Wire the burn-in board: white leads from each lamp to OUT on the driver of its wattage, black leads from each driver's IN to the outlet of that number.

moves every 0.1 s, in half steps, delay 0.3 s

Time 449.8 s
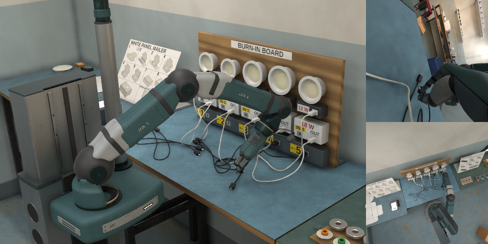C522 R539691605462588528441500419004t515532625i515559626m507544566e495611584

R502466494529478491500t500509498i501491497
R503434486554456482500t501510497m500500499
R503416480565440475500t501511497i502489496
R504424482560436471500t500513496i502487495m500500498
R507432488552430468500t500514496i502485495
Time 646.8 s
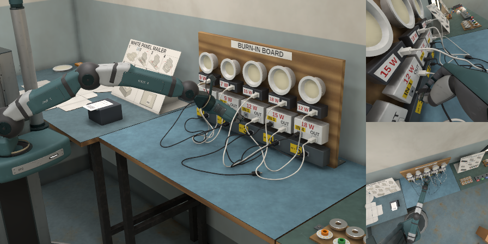C522 R547676680554553565559531425004t516533625i516558626m507546562e413622659

R506498502501500498500
R509496505502500494500
R509498505
R505500504
R505500504
hold
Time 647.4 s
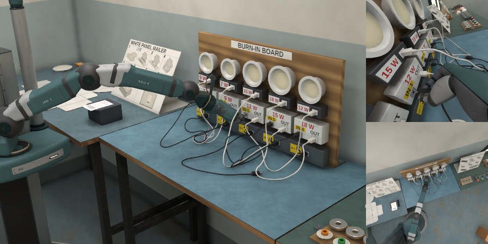C522 R548675680556552565559531425004t515533625i516558626m507546562e414622659

R503500503
R503500503
R503500503
R503498503
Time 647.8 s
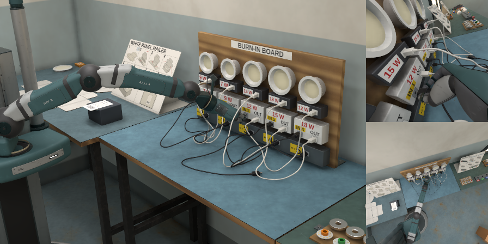C522 R549675681556551565559530426004t515533625i516558626m507546562e414624659

hold
Rt502513496i502488496
Rt502515496i502486495
Rt503517495i503484494
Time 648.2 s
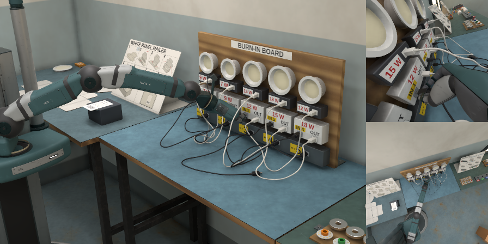C522 R549675681556551566560531426004t515532625i516558626m507546562e415625660

Rt503518494i503482493
Rt503520493i503481492
Rt503521493i503480492
hold
Ri504480492
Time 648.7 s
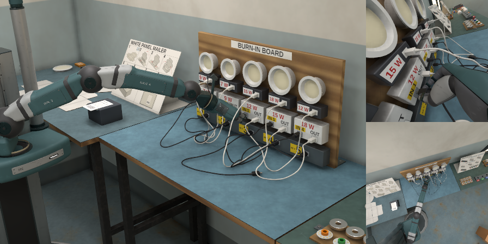C522 R549675681556551566560531426004t515533625i516558626m507546562e415625660

hold
hold
hold
R501500503500500500500
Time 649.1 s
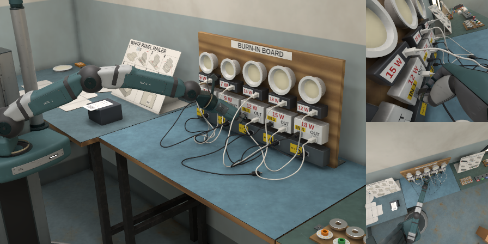C522 R549675681556551566560531426003t515533625i517558626m507546562e415625660

Rt505525490i501474488
R500500506t506531486i503468484
R499500508t507532486i503468483
R500502511
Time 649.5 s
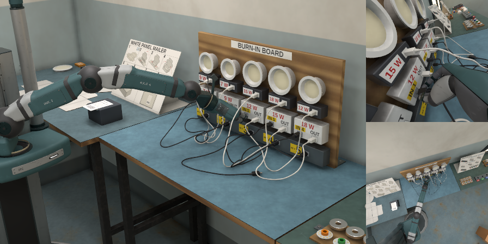C522 R550675681556551566559531426003t514534625i519558626m507545562e415625660

R500502511500498500500i506468484
R502502511
R502502511
hold
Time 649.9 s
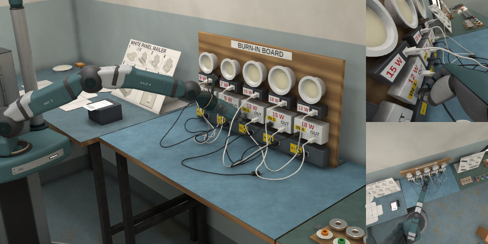C522 R549675682555551566560531426003t516534625i516558626m507545562e415625660

hold
hold
hold
hold
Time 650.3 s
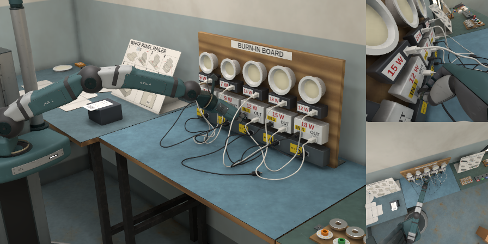C522 R549675682555551566560531426003t517534625i516558626m507545562e415625660

hold
hold
R507502515
R512502519500498500500
R511504521t503531486
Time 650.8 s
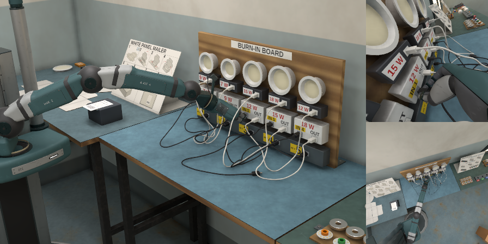C522 R549675683555551566560531426003t517534625i516558626m507545562e415625660

R511504521
R508502518
R508502520
R510502519t503530486
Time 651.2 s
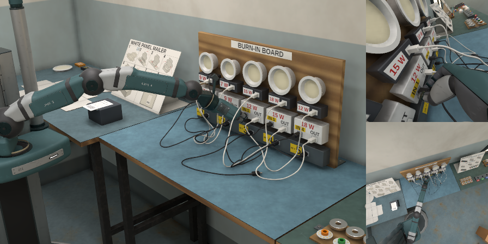C522 R550676684555551566560531426002t517535624i516559626m507545562e416628661

hold
R511504521499498497500
hold
R508504518500498500500
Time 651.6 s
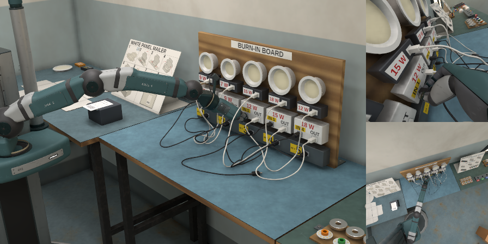C522 R551676684555551566560531426002t516536624i515560626m507545562e416629661

hold
hold
hold
hold
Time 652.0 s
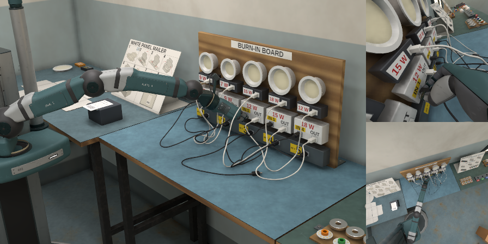C522 R551675684555551566560531427001t515536624i515560626m507545562e416629661

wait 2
R507502515t502515495i503482494
R505502510t501500500i500499500
R502500505501500498500t500498500i500502500
R500498500t500496500i500503500
R497496497t500490500i500509499m500500502
R492492488500502500500i500507498m500497504
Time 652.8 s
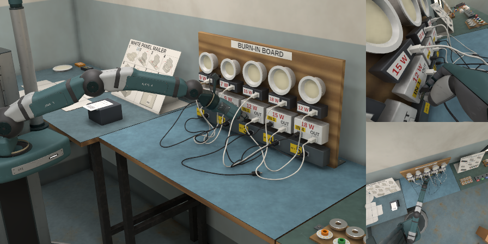C522 R551675684554551566560531427003t515535624i515562627m507545562e416629661

R483484477t501494500m500498508
R473476469500504500500i500500499m499500506
R452464463500504500500i500498500m499500506
R429454455500506500500m500500505
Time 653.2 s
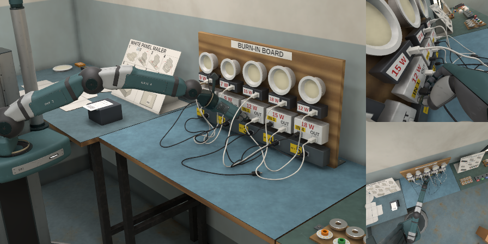C522 R550675684555551566560531426014t515528624i515569626m507545564e415626661

R414450445500506500500m500499503
R411458435499508502500m500500502
R420476423499510502500
R427494409499514502500m500501501
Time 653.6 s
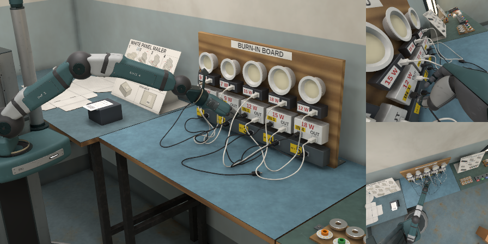C522 R539666674558550564557531424015t515526624i515569625m506543573e407611657

R438508396497514501500
R454514389496514499500
R491520381490512492500
R528526374483510487500
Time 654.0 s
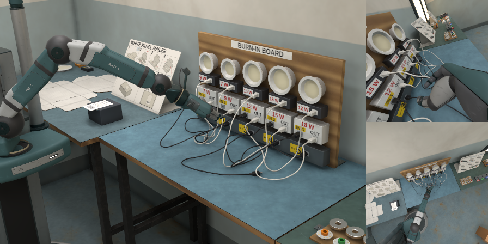C522 R525662660563550560552531420015t515526624i515568625m506543574e394595652

R554530371478506485500
R564532372476506485500
R565546381476504485500
R562568395478504485500
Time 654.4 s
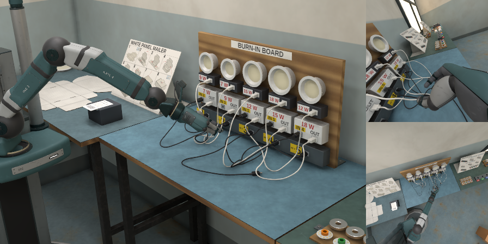C522 R522666636570551551546523414015t515526624i515568625m506544574e393595645

R548600428
R530618460493502495500
R513586483
R503536492
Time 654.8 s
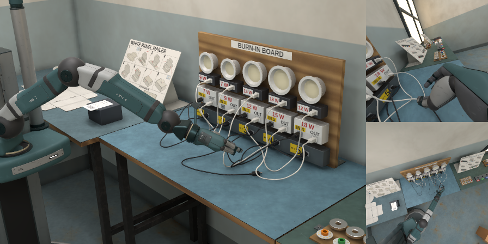C522 R536675613576551540545504411015t515526624i515568625m506544574e405611635

hold
hold
hold
hold
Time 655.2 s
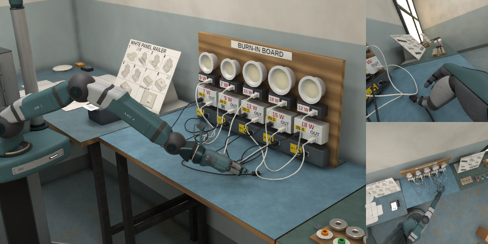C522 R540692608578550538544500410015t515526624i515568625m506544574e412624632

hold
R508516512499498502500
R518534521499496504500
R523540524499494504500
R525532518497496503500
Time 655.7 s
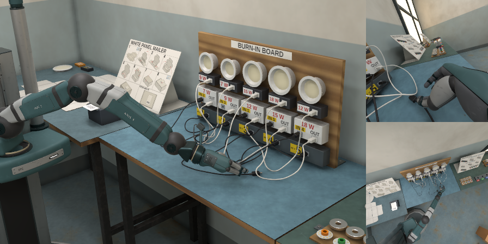C522 R540692608578550538544500410015t515526624i515568625m506544574e412624632

R526520512499496502500
R528512506500498500500
R529504502
R529502502i500499500
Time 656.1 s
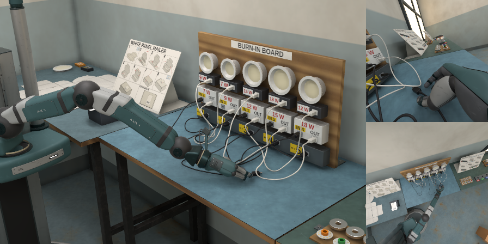C522 R544699612575553540547500412015t515526624i515568625m506544574e415631633

R529502502500498500500t500507499i501493499m500500498
R525502503t500511498i501489498m500500497
R516500502t500512497i501489497m500500497
Rt498495501i499506501m500500502
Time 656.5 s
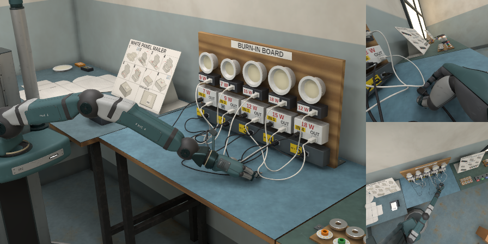C522 R551700613574553541548500412015t516526624i515567625m506544574e418638634

R494498498t498492502i499509502m500500502
R486498497t499491502i499509502
R488500498t498493501m500500501
R494502500i499500500
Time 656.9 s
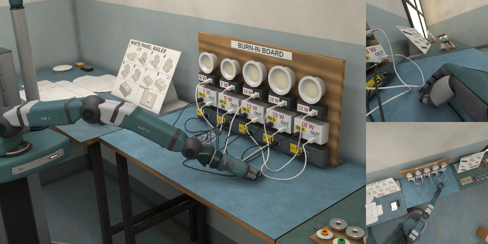C522 R554700613574553541549500413005t516532623i516562624m506544572e419644634

Ri500498500
hold
R500502500t499499500
Ri500498499
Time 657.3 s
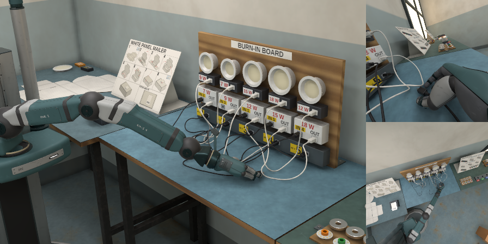C522 R552700613574553541548500412018t515524625i515570626m507544574e418641634

Rt498500500
hold
R500502500500500500500t498501500
Ri500501500
R503500499t498501500
R507500498t498501500
R513502499t498502500
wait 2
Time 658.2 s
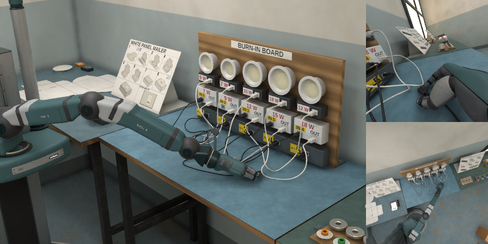C522 R552700613574553541548500412016t515524625i515567625m507544575e418641634

R501502498
Rt498501500
Rt499507499i500496500
hold
Rt500506499
Rt499504500i500496500
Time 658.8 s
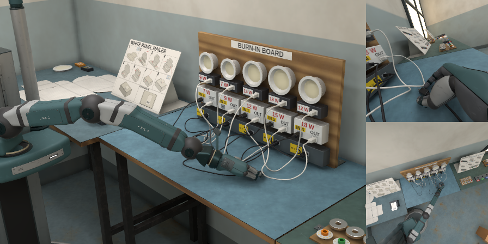C522 R554700613574553541548500413015t515526625i515567625m507544575e419643634

Rt499503500i500496500
Rt499503500i500496500
Rt499501500i500498500
Rt500506498i501494498m500500498
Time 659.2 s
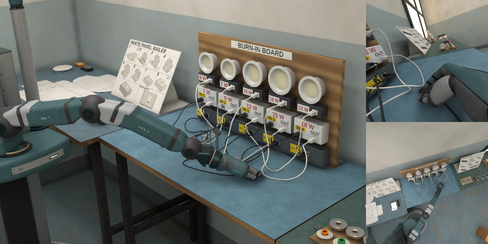C522 R554700613574553541548500413007t516532624i515564625m507544575e419643634

R496502499501502498500t500508498i501492498m500500497
R471506498508506484500t500507498i501494498m500500497
R448508496516510470500t499505499m500500497
R454506498513508475500t499504499i500496499m500500497
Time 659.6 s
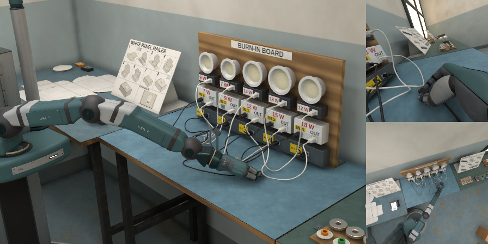C522 R554700613574553541548500412005t516533624i516561625m507544574e419643634

Rt499505499m500500497
Ri501495499m500500497
Ri501495499m500500497
Rt500506498i501494498
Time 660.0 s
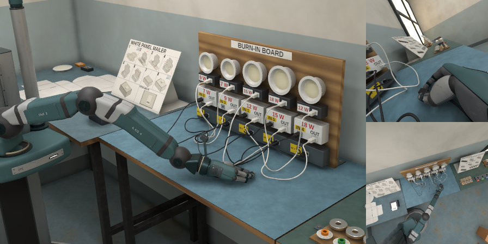C522 R546700612583538540544500410004t516533624i515561625m507544570e417636633

Rt500508498i501492498m500500498
R498496499t500510497i501490497m500500497
R491476495500502500500t500508498i501492498
R485454488m500500497
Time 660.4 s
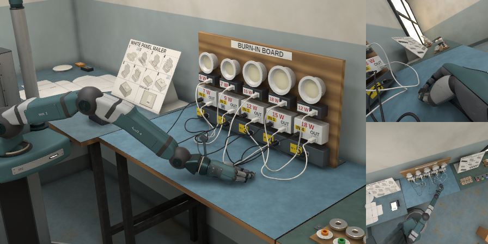C522 R546700613583538541544500410004t516534624i516561625m507544567e417636633

R480438484m500501498
R481442487500502500500
R488464493
R496486499
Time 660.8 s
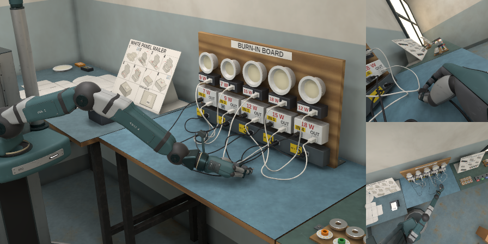C522 R544694611584538540543500410003t515534624i515561626m507544564e415631633

hold
hold
R467474509503500503500
R434448516508502507500
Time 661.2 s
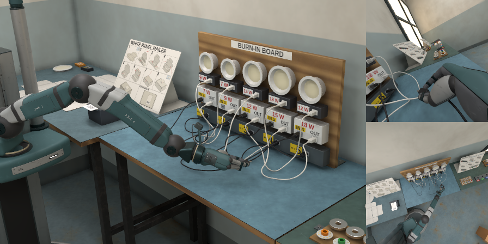C522 R542688609584538539542500409004t515534624i515561626m507545563e412625633

R416430526510502508500t500509497i501491497
R419436534510500508500t501511496i502489496
R430442551511498510500t501513496i502487496
R434446567511496510500t502514495i503485495
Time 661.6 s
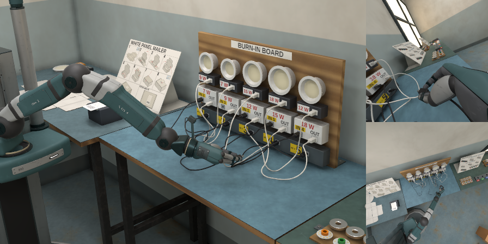C522 R536683611584538539541503409004t515534624i515561626m507545563e408616634

R442454581511492510500t502516495i503484494
R450460588509492510500t502517494i503482493
R457462593509490510500
R456464595508490512500
